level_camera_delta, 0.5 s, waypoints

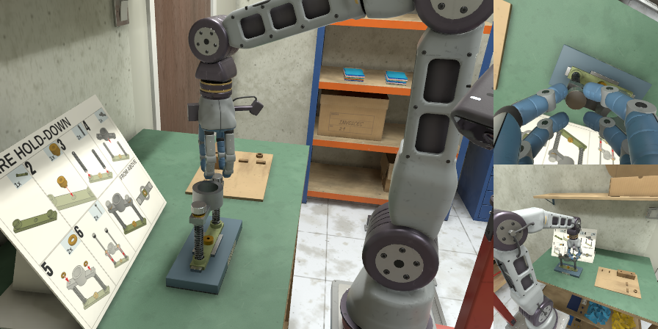R -49 368 777, 1 100 0, 25 0 -97, 16, tips 18 -16 146, 18 16 147, -18 16 146, -18 -16 146. Base. Camera 533, 1 42 91, 100 -3 0

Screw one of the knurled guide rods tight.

R500508500500414500501t500500501i500501500m500500501r500501500 B500500500
